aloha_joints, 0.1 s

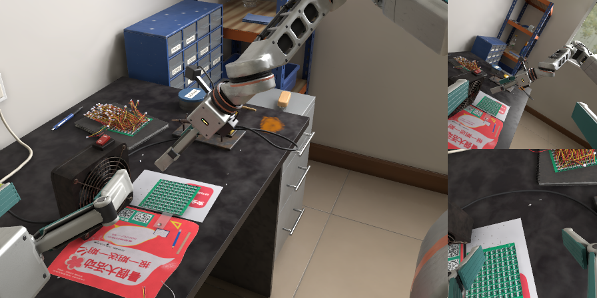R joints 119 32 -124 111 -148 66 76, 688 -168 77, 64 4 -77, 7 -100 1, 114. L joints 41 59 -13 105 -62 74 -64, 565 256 307, 19 -98 -7, -94 -21 28, 144. Torso joints 191. Camera 220 562 629, 36 -76 -54, -90 -43 1
[0.710, 1.031, -0.222, 1.830, -1.085, 1.288, -1.120, 1.00, 2.079, 0.551, -2.157, 1.939, -2.583, 1.160, 1.320, 0.79, 0.191]

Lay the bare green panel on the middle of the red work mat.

[0.709, 1.030, -0.224, 1.827, -1.087, 1.289, -1.122, 1.00, 2.062, 0.467, -2.156, 2.037, -2.681, 1.273, 1.446, 0.79, 0.192]
